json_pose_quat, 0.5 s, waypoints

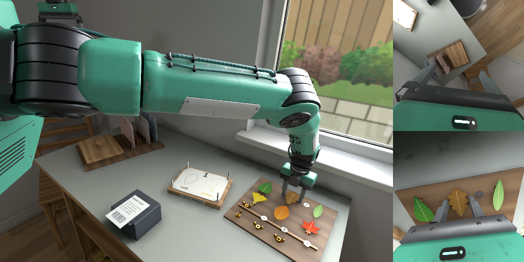R 385 -823 25, 0 0 -100, -66 -75 0, 51. L 606 19 541, 0 0 -100, 0 100 0, 110. Base. Camera -252 -444 614, 90 -1 -45, -1 -100 1
{"right": {"position": [0.385, -0.823, 0.025], "rotation": [0.001, -0.935, 0.355, -0.001], "gripper": 0.051}, "left": {"position": [0.606, 0.019, 0.541], "rotation": [0.001, 0.000, -1.000, -0.001], "gripper": 0.110}, "base": [0.000, 0.000, 0.000]}

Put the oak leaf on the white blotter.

{"right": {"position": [0.386, -0.818, 0.045], "rotation": [0.003, -0.936, 0.352, 0.001], "gripper": 0.049}, "left": {"position": [0.607, 0.019, 0.541]}, "base": [0.000, 0.000, 0.001]}
